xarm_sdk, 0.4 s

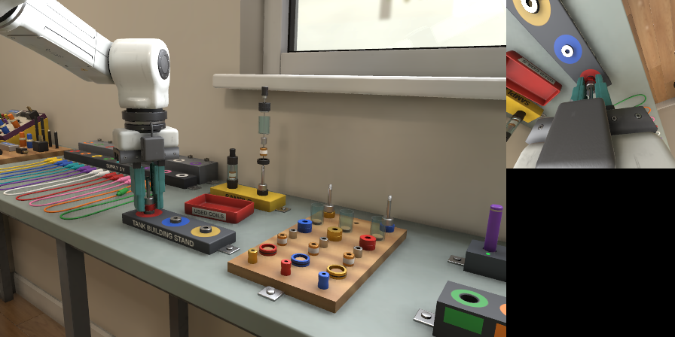R 647 463 39, 0 0 -100, -95 32 0, 20. Base. Camera 277 -80 246, 74 63 -23, 65 -76 2
arm.set_servo_cartesian([646.9, 462.9, 38.5, 179.9, -0.1, -108.9])
arm.set_gripper_position(180)
base.move(0.0, 0.0, 0.0)

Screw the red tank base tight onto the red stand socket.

arm.set_servo_cartesian([647.6, 463.1, 39.1, 179.9, -0.1, -126.7])
arm.set_gripper_position(316)
base.move(0.1, -0.2, 0.0)
